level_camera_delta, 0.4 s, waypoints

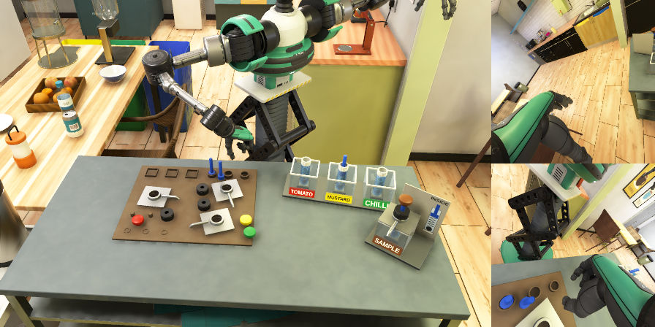R -35 852 1089, 0 100 -1, 76 0 65, 20, tips 15 22 124, 15 71 125, 6 43 74, -10 40 66, -22 39 60. L 676 520 1492, 0 100 0, -65 0 76, 96, tips 15 12 123, 21 -106 124, 4 -106 125, -13 -107 122, -28 -104 102. Base. Camera 985, -1 64 77, 100 1 0

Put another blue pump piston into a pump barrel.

R438522511501499501499t501499500i500500500m500500499r500500499l500500500 L501501500 B500500500
